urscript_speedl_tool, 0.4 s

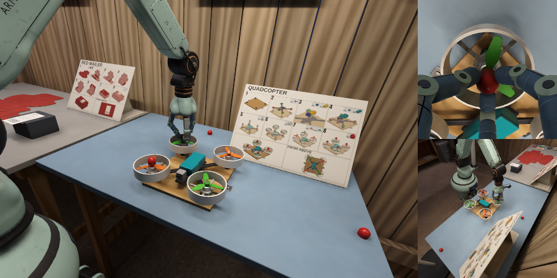R -74 313 645, 0 100 0, 98 0 -18, 19, tips 0 -17 146, 15 8 146, -15 9 147. Base. Camera 406, 3 45 90, 100 -7 0

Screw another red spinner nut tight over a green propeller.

speedl(in_tool([0.000, 0.000, 0.000, -0.01, -0.01, 1.87]), a=5)
rq_move(248)
set_thumb([0.000, 0.000, 0.000])
set_index([-0.003, -0.001, -0.001])
set_middle([0.000, 0.000, 0.000])
set_base([0.000, 0.000, 0.000])
